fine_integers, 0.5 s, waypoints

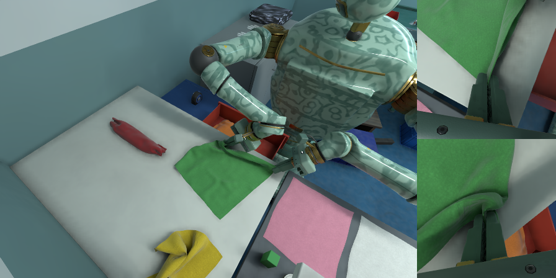R 440 -183 803, 15 -57 -81, -15 -82 55, 3. L 433 19 810, 45 -54 -71, -89 -29 -35, 2. Base. Camera 854 4 1405, -50 -34 -79, -61 79 4
43966,-18333,80304,25309,-1278,2481,250,43321,1877,81033,21397,-17794,11288,192,0,0,0

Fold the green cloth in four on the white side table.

43982,-18140,80209,25396,-1289,2474,1750,43274,1985,80977,21377,-17765,11310,295,-14,3,3
